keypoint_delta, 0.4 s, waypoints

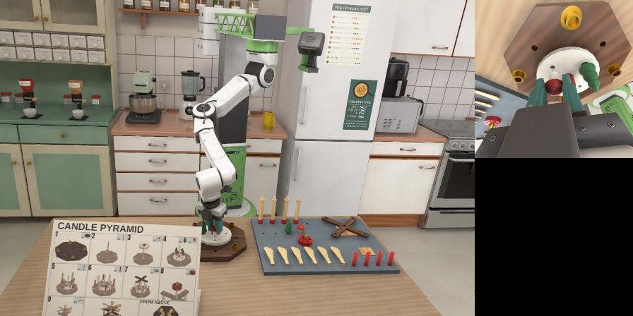R -38 738 1172, 13 96 23, -86 0 51, 28. Base. Camera 834, 2 36 93, 100 -6 0

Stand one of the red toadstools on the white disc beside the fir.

R502507488475496529520494503 B500500500
